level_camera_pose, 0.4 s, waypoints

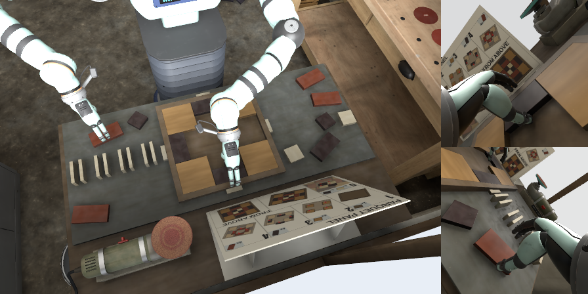R -347 792 417, 0 100 0, 52 0 -85, 65, tips 13 1 105, 20 78 105, 6 78 105. L 55 817 280, 5 97 -25, -28 26 92, 62, tips 13 -1 105, 20 -76 105, 5 -75 105. Base. Camera 861, 3 91 41, 100 -3 0
R413698354500600500552500415065t500500500i500500500m500500500 L514704320505597475472526592062t500500500i500500500m500500500 B500500500

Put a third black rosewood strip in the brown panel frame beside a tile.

R413698354500600500552500415064 L514704319505597474472526592066t500501500i500498500m500498500
